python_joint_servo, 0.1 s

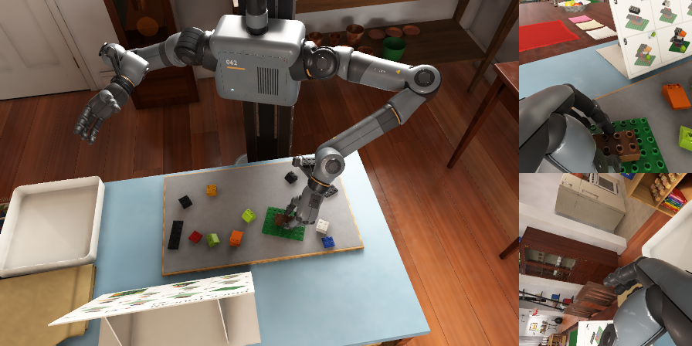R joints -17 60 47 141 -133 57 -31, 490 -327 359, 88 44 15, 47 -78 -42, 96, tips 17 -13 122, 29 106 123, 6 107 125, -18 107 121. L joints 36 93 -62 135 36 -33 103, 503 180 43, 1 -53 -85, -98 -17 9, 13, tips 17 -26 123, 25 -67 124, 6 -45 63, -14 -43 56. Torso joints 559. Base. Camera 1065 242 1029, -58 -15 -80, -21 98 -3
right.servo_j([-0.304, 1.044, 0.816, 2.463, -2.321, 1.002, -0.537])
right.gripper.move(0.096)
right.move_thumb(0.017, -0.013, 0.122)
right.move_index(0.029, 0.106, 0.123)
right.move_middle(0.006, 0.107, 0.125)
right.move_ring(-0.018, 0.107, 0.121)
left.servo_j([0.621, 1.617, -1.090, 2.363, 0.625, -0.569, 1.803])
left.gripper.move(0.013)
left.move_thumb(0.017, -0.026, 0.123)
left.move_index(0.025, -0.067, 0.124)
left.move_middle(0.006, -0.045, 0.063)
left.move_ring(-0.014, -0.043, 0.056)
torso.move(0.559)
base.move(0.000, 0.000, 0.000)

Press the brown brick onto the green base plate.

right.servo_j([-0.299, 1.049, 0.809, 2.459, -2.324, 1.003, -0.534])
left.servo_j([0.608, 1.595, -1.096, 2.346, 0.604, -0.570, 1.807])
left.gripper.move(0.001)
left.move_thumb(0.022, -0.060, 0.110)
left.move_index(0.022, -0.033, 0.109)
left.move_middle(0.006, -0.045, 0.064)
left.move_ring(-0.013, -0.043, 0.057)
